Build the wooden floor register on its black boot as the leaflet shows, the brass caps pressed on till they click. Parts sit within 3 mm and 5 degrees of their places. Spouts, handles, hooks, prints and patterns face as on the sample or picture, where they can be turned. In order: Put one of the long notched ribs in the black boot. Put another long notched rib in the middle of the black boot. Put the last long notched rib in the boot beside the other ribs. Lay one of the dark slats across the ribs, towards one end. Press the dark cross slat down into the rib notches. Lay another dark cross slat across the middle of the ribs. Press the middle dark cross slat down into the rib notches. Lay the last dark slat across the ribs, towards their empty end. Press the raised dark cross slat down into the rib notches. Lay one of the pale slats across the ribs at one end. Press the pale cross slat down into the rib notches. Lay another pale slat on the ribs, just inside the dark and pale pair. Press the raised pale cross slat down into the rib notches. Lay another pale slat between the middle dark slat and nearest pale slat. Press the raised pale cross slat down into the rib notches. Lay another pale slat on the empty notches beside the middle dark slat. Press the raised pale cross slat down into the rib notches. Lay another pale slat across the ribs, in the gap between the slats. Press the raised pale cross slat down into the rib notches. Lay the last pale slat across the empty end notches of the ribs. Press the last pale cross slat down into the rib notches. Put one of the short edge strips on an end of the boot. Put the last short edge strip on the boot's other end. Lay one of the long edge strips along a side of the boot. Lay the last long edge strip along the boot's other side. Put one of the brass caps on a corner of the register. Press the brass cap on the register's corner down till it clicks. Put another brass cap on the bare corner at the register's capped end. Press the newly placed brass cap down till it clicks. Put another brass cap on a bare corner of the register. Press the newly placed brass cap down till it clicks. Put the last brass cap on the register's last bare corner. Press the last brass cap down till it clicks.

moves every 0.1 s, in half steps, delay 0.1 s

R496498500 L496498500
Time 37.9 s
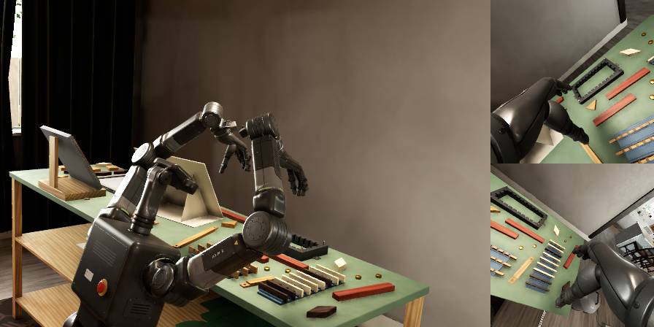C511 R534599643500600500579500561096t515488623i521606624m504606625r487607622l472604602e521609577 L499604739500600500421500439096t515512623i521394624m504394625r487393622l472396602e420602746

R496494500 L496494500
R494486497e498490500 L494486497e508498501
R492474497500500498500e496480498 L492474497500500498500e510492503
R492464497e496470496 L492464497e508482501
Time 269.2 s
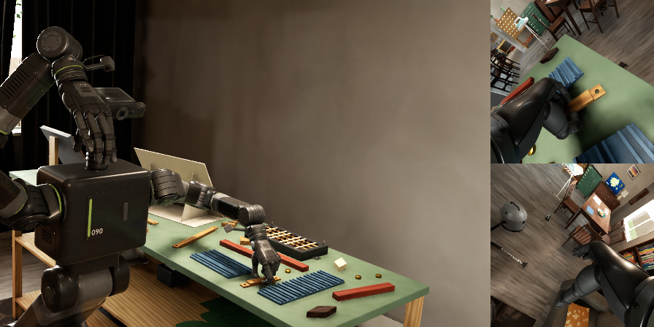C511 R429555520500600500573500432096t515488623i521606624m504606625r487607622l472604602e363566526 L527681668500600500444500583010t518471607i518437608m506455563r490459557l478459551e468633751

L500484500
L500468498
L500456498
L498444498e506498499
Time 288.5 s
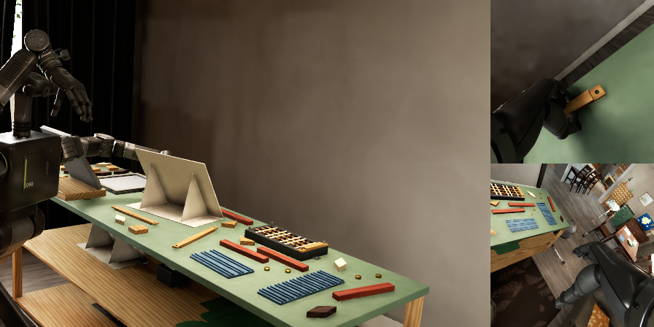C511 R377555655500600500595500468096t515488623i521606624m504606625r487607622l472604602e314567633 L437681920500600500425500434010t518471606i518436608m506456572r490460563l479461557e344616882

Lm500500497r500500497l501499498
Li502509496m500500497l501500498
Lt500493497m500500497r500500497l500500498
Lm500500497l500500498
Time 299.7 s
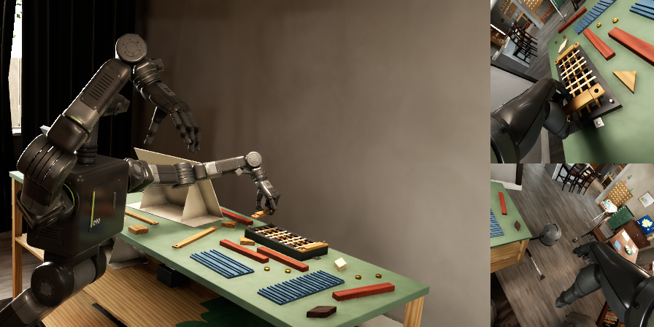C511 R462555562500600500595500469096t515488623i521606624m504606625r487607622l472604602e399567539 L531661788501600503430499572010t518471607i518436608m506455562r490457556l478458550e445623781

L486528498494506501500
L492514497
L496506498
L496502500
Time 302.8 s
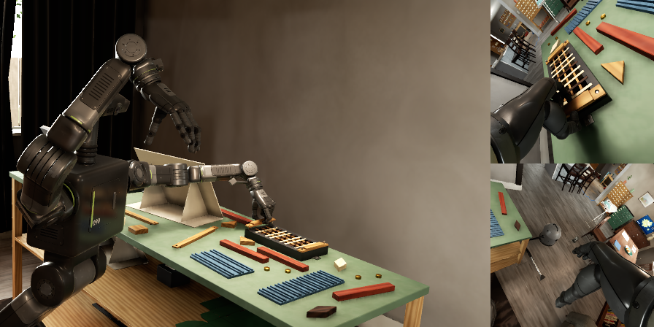C511 R462555562500600500595500469096t515488623i521606624m504606625r487607622l472604602e399567539 L529668789504600504433500574010t518471607i518436608m506455562r490457556l478458550e441623784

L500500498498500502500
L500504498498502504500
L500504498496502504500
L498504500495500506500
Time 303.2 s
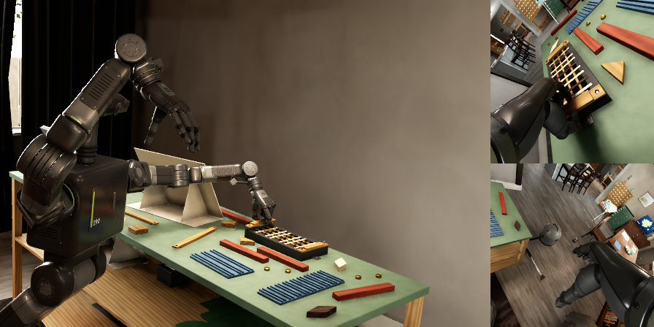C511 R462555562500600500595500469096t515488623i521606624m504606625r487607622l472604602e399567539 L529669789503600502434500575010t518471607i518436608m506455562r490457556l478458550e443625782

L498506498495500506500
L498508498498500504500
L498504500498500502500
hold
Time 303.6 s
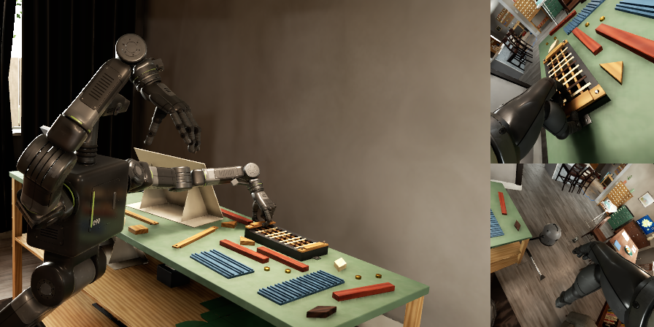C511 R462555562500600500595500469096t515488623i521606624m504606625r487607622l472604602e399567539 L529671789500600500433500575010t518471607i518436608m506455562r490457556l478458550e445627781

hold
L498500498
L498504500502500502500
L498504500
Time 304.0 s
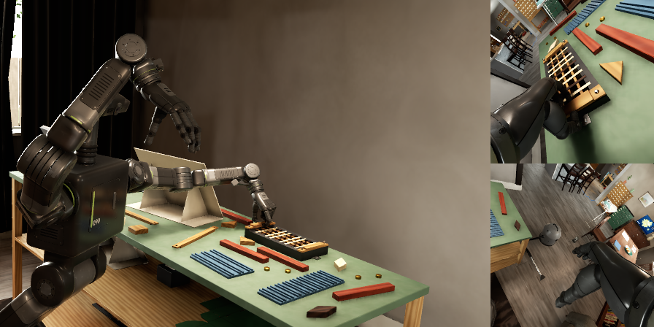C511 R462555562500600500595500469096t515488623i521606624m504606625r487607622l472604602e399567539 L529671789499600499433500575010t518471607i518436608m506455562r490457556l478458550e445627780

L498504500
hold
hold
hold
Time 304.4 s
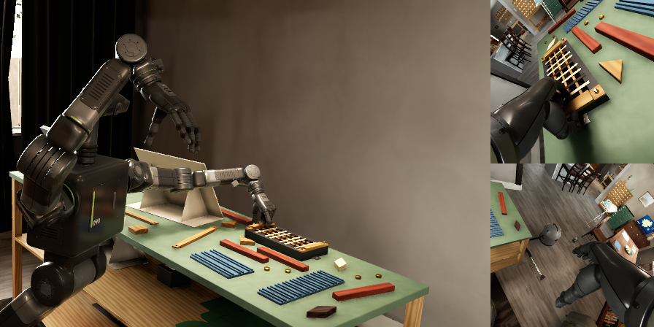C511 R462555562500600500595500469096t515488623i521606624m504606625r487607622l472604602e399567540 L529672789498600499433499575010t518471607i518436608m506455562r490457556l478458550e446627780

L498498500t500497498i501505498
Lt500501500i500501500
Li500499500
Lt500502500i500498500
Lt500503500i500498499
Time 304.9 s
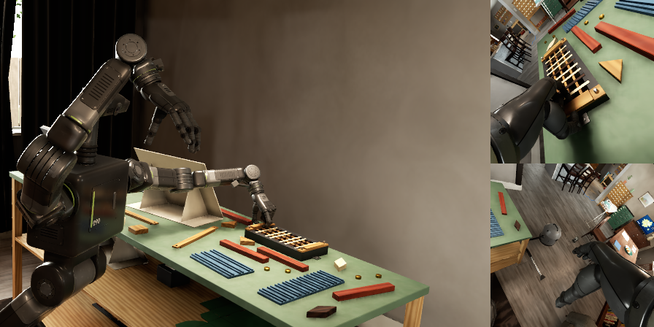C511 R462555562500600500595500469096t515488623i521606624m504606625r487607622l472604602e399567540 L529672789498600500433499575012t518472607i518435609m506455562r490457556l478458550e446627780

Li500497500
Lt499504500i499495499m500501504r500501504l501502502
Lt499502500m500501506l500502505
Li499498500m500499507r500502507l500501504
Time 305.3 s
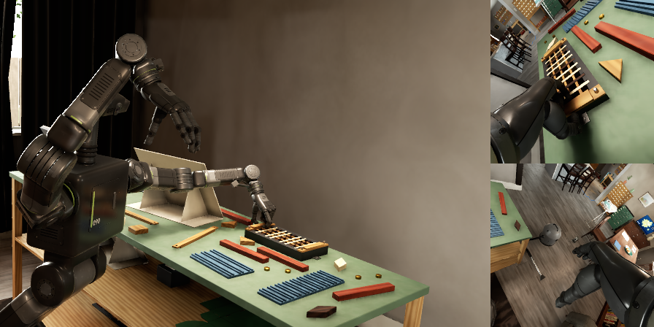C511 R462555562500600500595500469096t515488623i521606624m504606625r487607622l472604602e399567540 L529672789498600500433499575018t517476607i517430608m506456566r490458559l479460553e446627780

Lm500500506l500501506
Li500501500m500500506r500500503
Lr500500502l501501504
Lr500500502
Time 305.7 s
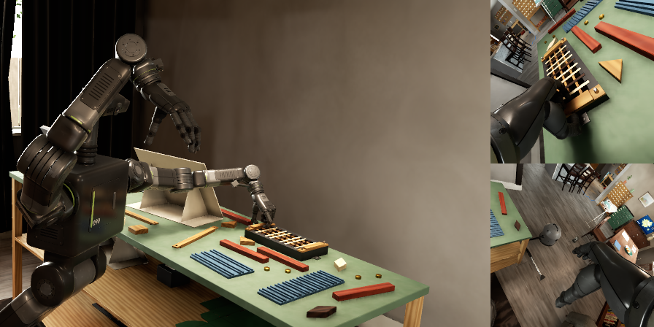C511 R462555562500600500595500469096t515488623i521606624m504606625r487607622l472604602e399567539 L529672789498600499433499575018t517476607i517430608m506456573r490459563l478461558e446627780

hold
Lr500500502
L498488498t500502500i500498500r500501501
L498474498
L500456496502502500500
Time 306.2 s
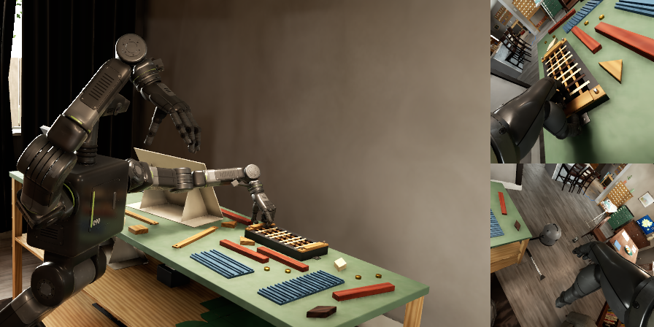C511 R462555562500600500595500469096t515488623i521606624m504606625r487607622l472604602e399567539 L529671789498600500434499575019t517477607i517429608m506456574r490460566l479461559e446627780

L503446490504504504500
L504436478509506511500
L504428466516506518500
L495418457524504521500
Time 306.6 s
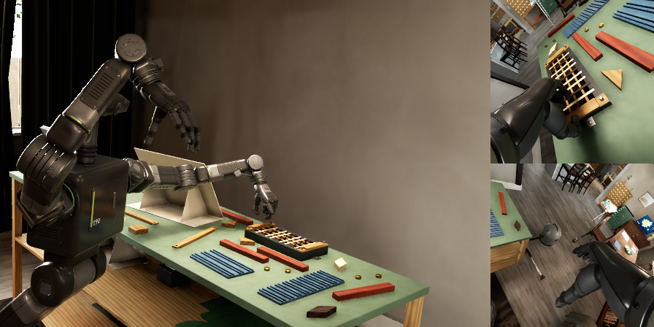C511 R462555562500600500595500469096t515488623i521606624m504606625r487607622l472604602e399567539 L530658786492599506437490577021t517478607i517428608m506456574r490460566l479461559e451623778

L481414452528500523500
L459416453528492521500
L436422457526482517500
L417434464523474513500
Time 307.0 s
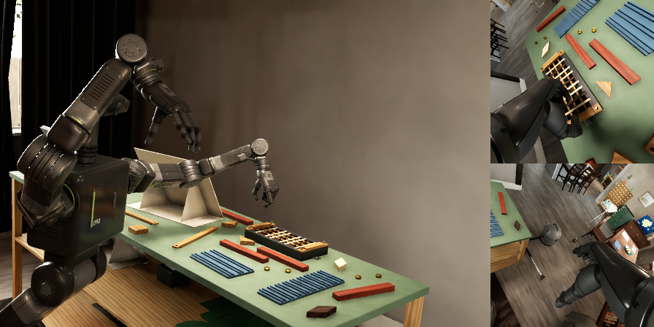C511 R463555562500600500595500469096t515488623i521606624m504606625r487607622l472604602e399567540 L522641777477594524436467569021t517478607i517428608m506456574r490460566l479461559e450619779

L405448469517470506500
L398460474512468499500e371390556
L396472476507468493500e353364540
L392486480503466488500
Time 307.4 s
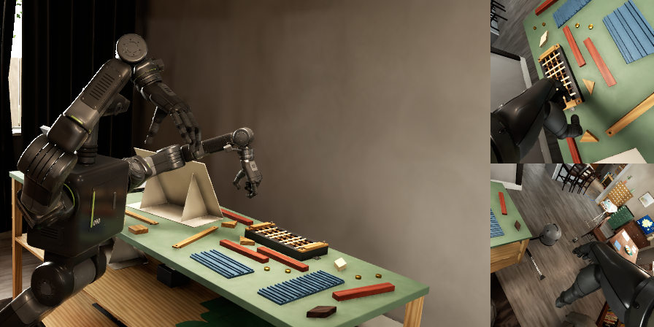C511 R462555562500600500595500469096t515488623i521606624m504606625r487607622l472604602e399566540 L502633772471591529423460550021t517478607i517428608m506456574r490460566l479461559e427599789

L389502483498468486500
L387516487492470481500
L390534490489474477500
L401552489485482474500
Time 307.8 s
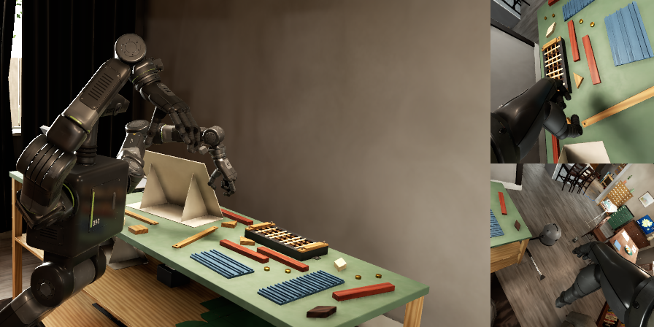C511 R462555562500600500595500469096t515488623i521606624m504606625r487607622l472604602e399567540 L480637769478595521410472533021t517478607i517428608m506456574r490460566l479461559e395585787

L419572489479494473500
L439588487477506475500
L465602486478514479500
L485602488482518484500
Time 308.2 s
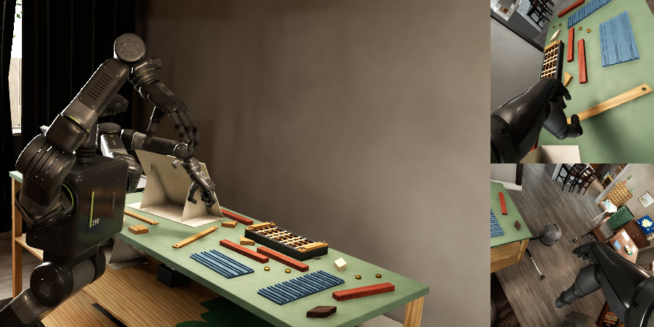C511 R461554562500600500595500469096t515488623i521606624m504606625r487607622l472604602e399567540 L467654766495600506407493537021t517478607i517428608m506456574r490460566l479461559e372593782

L499590492487514490500
L502570496493510495500
L502548498
R500500496 L500528498
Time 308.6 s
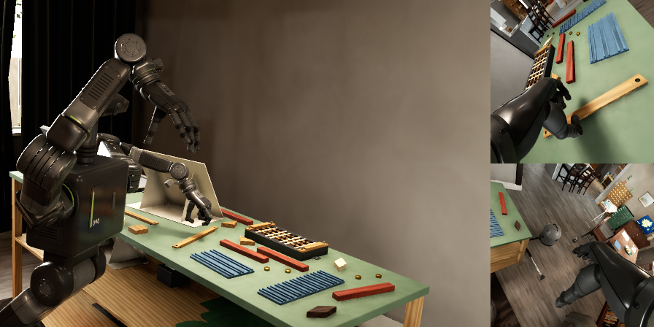C511 R462555562500600500595500469096t515488623i521606624m504606625r487607622l472604602e399567540 L467669765500600499410501544021t517478607i517428608m506456574r490460566l479461559e372601784

L500514498
L500506498
hold
hold
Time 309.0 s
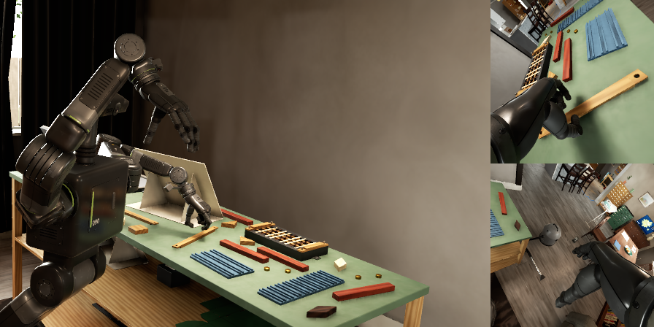C511 R462555562500600500595500469096t515488623i521606624m504606625r487607622l472604602e399567540 L467672765500600500410500544021t517478607i517428608m506456574r490460566l479461559e373601784

hold
hold
hold
L504500498
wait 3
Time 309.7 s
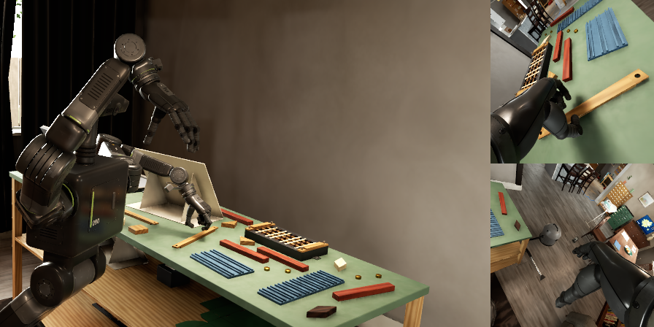C511 R462555562500600500595500469096t515488623i521606624m504606625r487607622l472604602e399567540 L467672765500600500410500544021t517478607i517428608m506456574r490460566l479461559e373601784

L502512496e502508502
L502524496e506510505
L502532496e509510505
L502532498502502500500e511506505
L500530496e509506505
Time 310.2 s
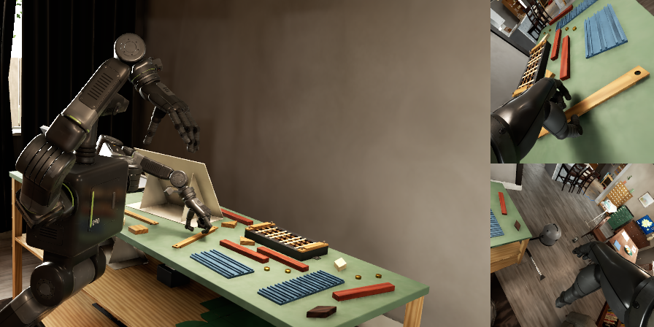C511 R462555562500600500595500469096t515488623i521606624m504606625r487607622l472604602e399567540 L467677765500600500410500544021t517478607i517428608m506456574r490460566l479461559e375603785

L500522496
L500512498
hold
hold
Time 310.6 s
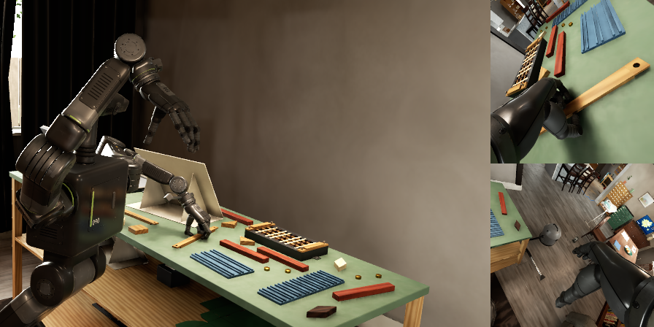C511 R462555562500600500595500469096t515488623i521606624m504606625r487607622l472604602e399566539 L467681765500600500411500545021t517478607i517428608m506456574r490460566l479461559e376603786

hold
Lt500495500i500505500
hold
Li500505500
Li501505500
Li501505500
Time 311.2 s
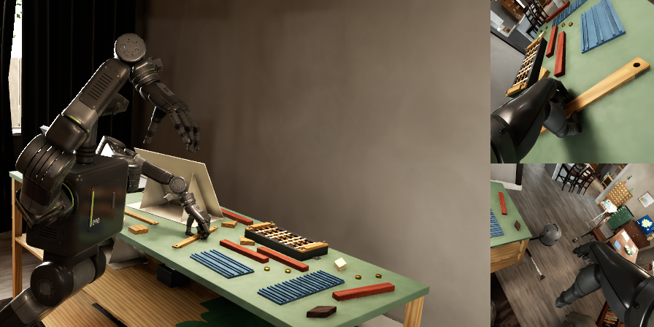C511 R462555562500600500595500469096t515488623i521606624m504606625r487607622l472604602e399566539 L467681765500600500411500545014t517474607i517433608m506456574r490460566l479461559e376603786

Lt501498500i501505500
Lt500500499i500501500
Lt500498498i500502498
Lt500495498i501505497m500500497r500500497l500499498
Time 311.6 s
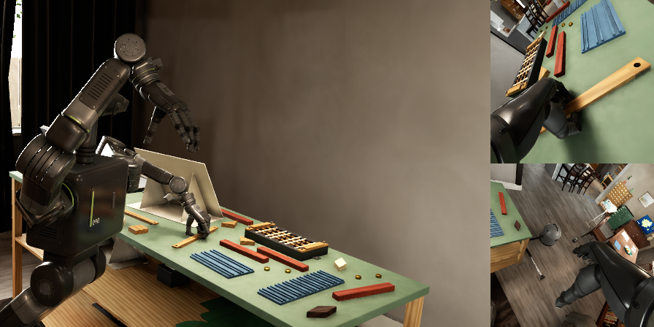C511 R462555562500600500595500469096t515488623i521606624m504606625r487607622l472604602e399566539 L467681765500600500411500545012t517473607i518437608m506456574r490460566l479461559e376603786

Lt500493497i501507496l501500497
Lm500500497r500500497l501500497
Lt500493498i501509497m500500497r500500497l501499497
Lm500500497r500500497l501500497
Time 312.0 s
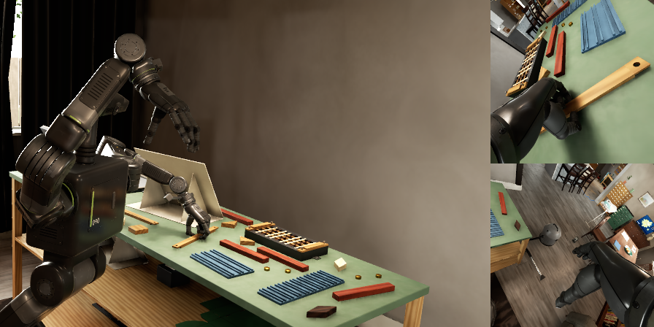C511 R462555562500600500595500469096t515488623i521606624m504606625r487607622l472604602e399566539 L467681765500600500411500545010t517471606i518436608m507456571r490460563l479461557e376603786

Lm500500497r500500497l500500498
Lt501493497i502509496m500500497r500500497l500500498
L502494498
L500482498m500500497r500499498l500499498
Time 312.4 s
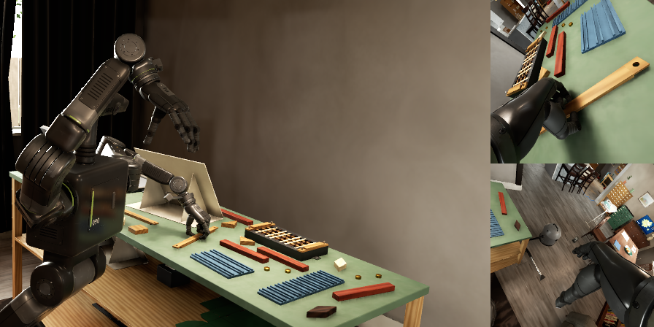C511 R462555562500600500595500469096t515488623i521606624m504606625r487607622l472604602e399566539 L467681765500600500411500545010t517471607i518437608m507456567r490460559l479461554e376603786

L500468498
L502460498m500500497r499499498
L502448498
L502432498m500499498r499499499l500499499
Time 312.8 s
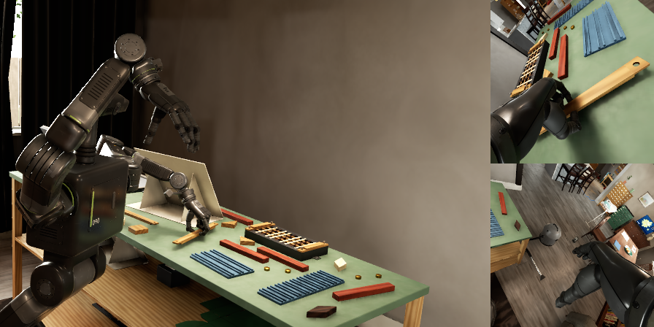C511 R462555562500600500595500469096t515488623i521606624m504606625r487607622l472604602e399566539 L467675765500600501411500545010t518471607i518437608m507456564r490459557l479460552e374601784

L514420500500494500500
L538420500500486502500e517482506
L566438501500478502500r500498499l500499499
L590466506500470500500
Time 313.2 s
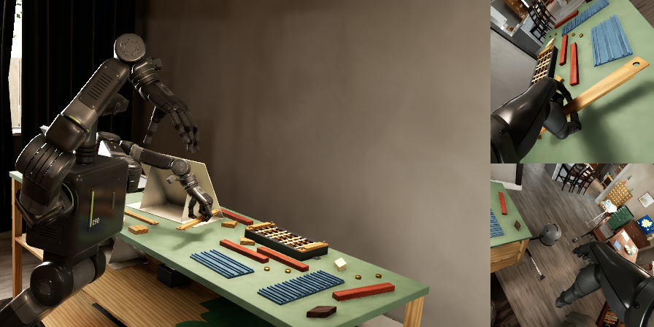C511 R461555562500600500595500469096t515488623i521606624m504606625r487607622l472604602e399567539 L472659765500600501408500539011t518471607i518437608m507455562r490459556l478459551e377597785

L602490508500464500500
L608498508500462500500
L608498508500462498500
L608498508500462498500e601520515
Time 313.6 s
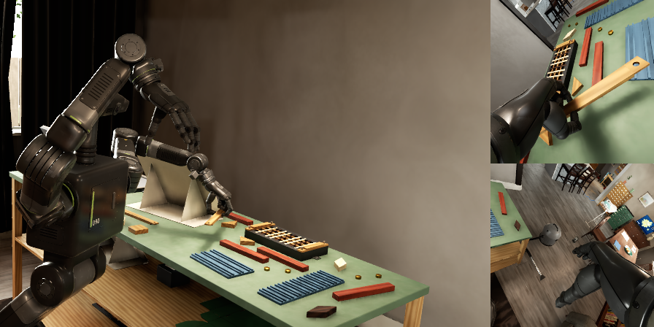C511 R462555562500600500595500469096t515488623i521606624m504606625r487607622l472604602e399567540 L492657767499600500401499516011t518471607i518437608m507455562r490457556l478458550e397594790

L606498506500462498500e597532511
L606498506502462498500
L606500508502462498500
L606498508502460498500
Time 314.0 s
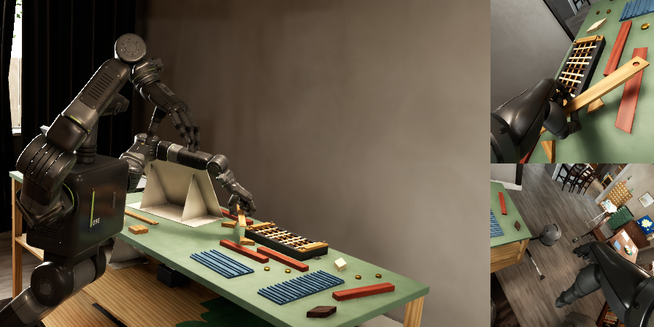C511 R462555562500600500595500469096t515488623i521606624m504606625r487607622l472604602e399566539 L514657769499600500401499489011t518471607i518437608m507455562r490457556l478458550e418601791

L604498510502462500500
L606498508502462500500
L604498508502462498500
L604498508502462498500
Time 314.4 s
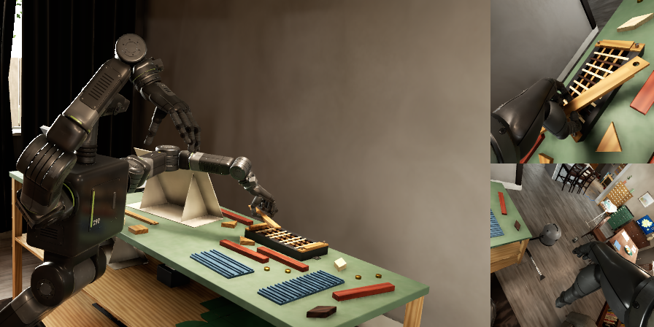C511 R462555562500600500595500469096t515488623i521606624m504606625r487607622l472604602e399566539 L535657771499600499407499463011t518471607i518437608m507455562r490457556l478458550e440611785

L602498510502462500500
L602498510502462498500
L588508506502468498500e593518428
L566526503502476498500
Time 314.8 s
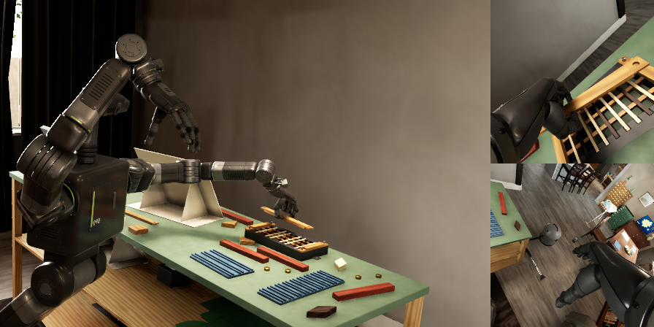C511 R462555562500600500595500469096t515488623i521606624m504606625r487607622l472604602e399567539 L556658772500600499420499440011t518471607i518437608m507455562r490457556l478458550e461618771

L540534505504486500500
L516530504
L502518502502498498500
L498508502
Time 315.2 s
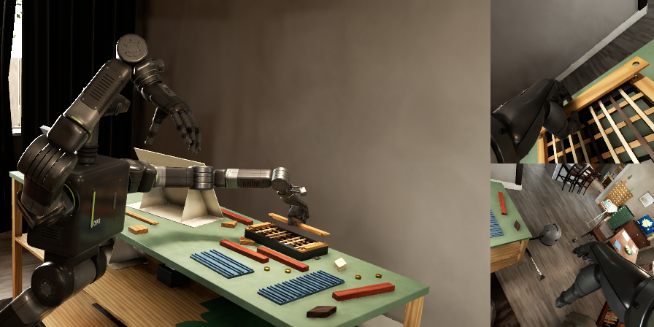C511 R463555562500600500595500469096t515488623i521606624m504606625r487607622l472604602e399567540 L564664773499600500426499433011t518471607i518437608m507455562r490457556l478458550e466620766

L498504500
hold
hold
hold
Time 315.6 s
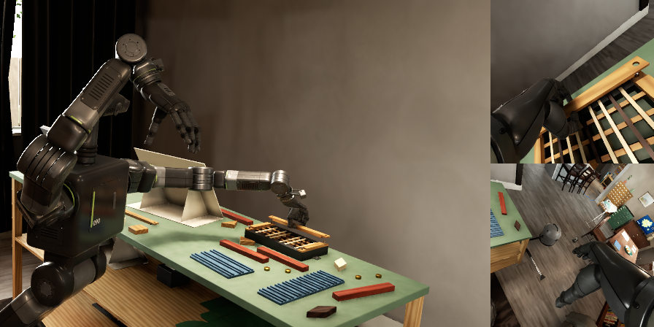C511 R462555562500600500595500469096t515488623i521606624m504606625r487607622l472604602e399567540 L564666773500600500426500433011t518471607i518437608m507455562r490457556l478458550e466621766

hold
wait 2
L496494500
L494494499
L494494499
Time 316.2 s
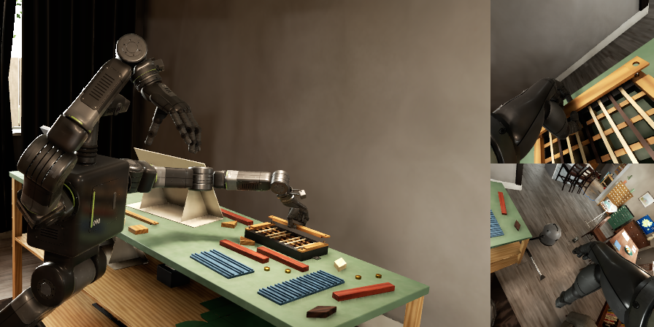C511 R463555562500600500595500469096t515488623i521606624m504606625r487607622l472604602e399567540 L564666773500600500426500433011t518471607i518437608m507455562r490457556l478458550e466621766

hold
Lt499494497
hold
hold
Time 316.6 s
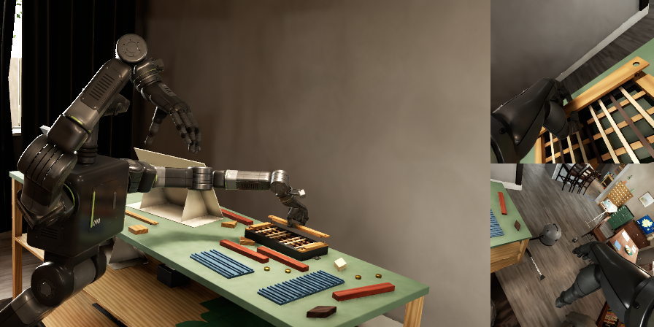C511 R462555562500600500595500469096t515488623i521606624m504606625r487607622l472604602e399567540 L563666773500600500426500433011t518471607i518437608m507455562r490457556l478458550e466621766

L496500500502500500500
L496504500504502502500
L496506500
L498506500502502502500
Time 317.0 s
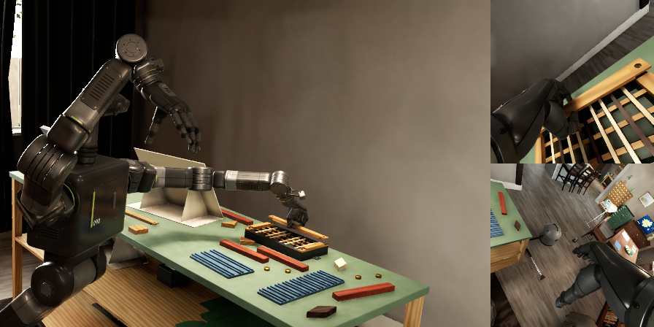C511 R462555562500600500595500469096t515488623i521606624m504606625r487607622l472604602e399567540 L563667773499600502425500434010t517471607i518437608m507455562r490457556l478458550e466621766

L498506500
L498504500
L496502498
L496502498
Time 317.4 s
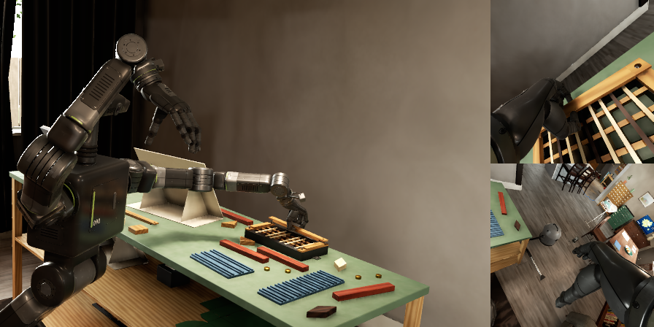C511 R463555562500600500595500469096t515488623i521606624m504606625r487607622l472604602e399567540 L563669774498600502425500434010t517471607i518437608m507455562r490457556l478458550e466621766

L498502498
L498502500
hold
hold
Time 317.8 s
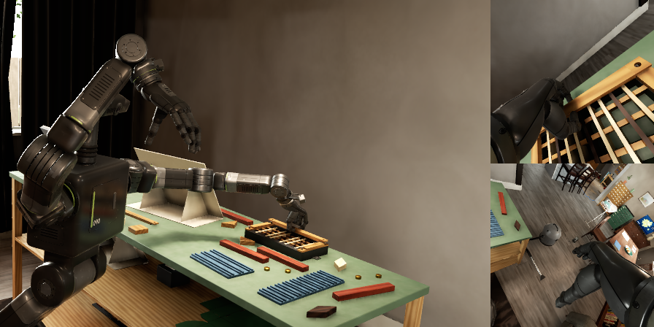C511 R462555562500600500595500469096t515488623i521606624m504606625r487607622l472604602e399567540 L563670774498600502425500434010t517471607i518437608m507455562r490457556l478458550e466622766

hold
L500494500500498500500
L500492502500496500500
L500494500
L498500500
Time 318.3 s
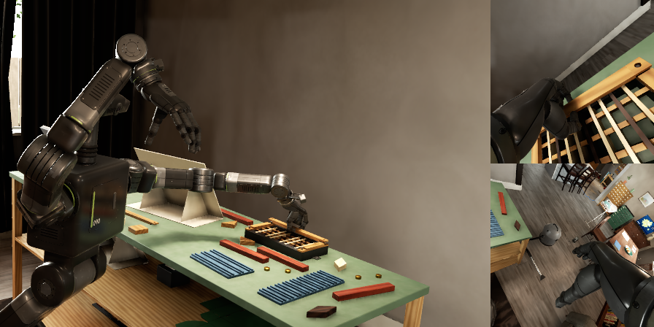C511 R463555562500600500595500469096t515488623i521606624m504606625r487607622l472604602e399567540 L563669774498600502426500433010t517471607i518437608m507455562r490457556l478458550e467622765

L498502498
L498504500
L498502500
L498502500
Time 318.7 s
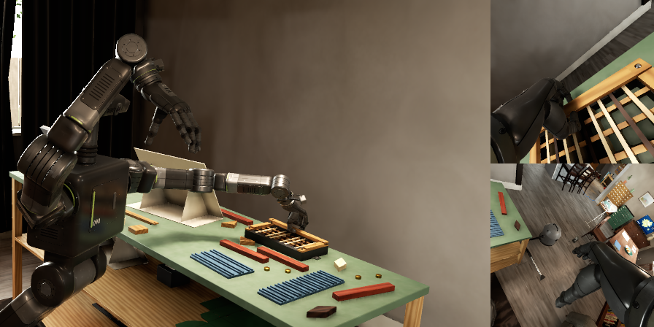C511 R462555562500600500595500469096t515488623i521606624m504606625r487607622l472604602e399567540 L564671774498600502426500433010t517471607i518437608m507455562r490457556l478458550e467622765

hold
hold
L496498498
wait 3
L498492500
L498488500
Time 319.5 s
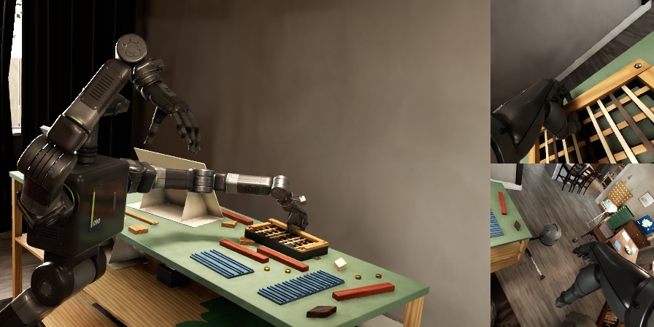C511 R462555562500600500595500469096t515488623i521606624m504606625r487607622l472604602e399567540 L563671774498600502426500433010t517471607i518437608m507455562r490457556l478458550e467622765

L498488500
hold
hold
hold
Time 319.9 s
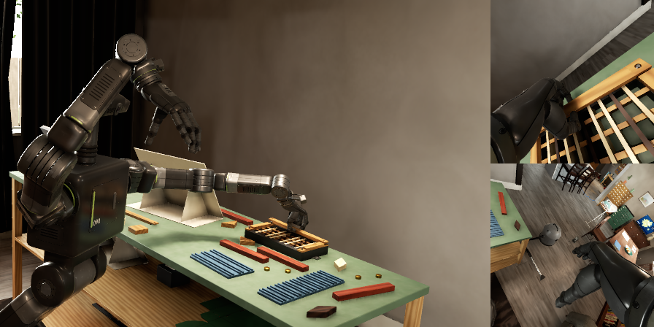C511 R462555562500600500595500469096t515488623i521606624m504606625r487607622l472604602e399567540 L563670774498600502426500433010t517471607i518437608m507455562r490457556l478458550e467622765

L502494496498498500500
L507494495498496502500
hold
hold
hold
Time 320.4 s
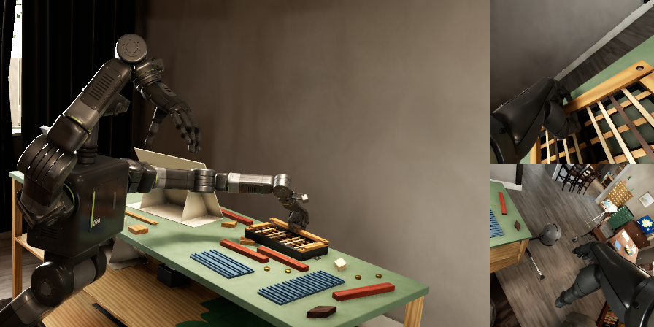C511 R462555562500600500595500469096t515488623i521606624m504606625r487607622l472604602e399567540 L564670774497600501428498431010t516471607i518437609m507455562r490457556l478458550e468622763

L499488494
L501480494
L501476494
L501478494
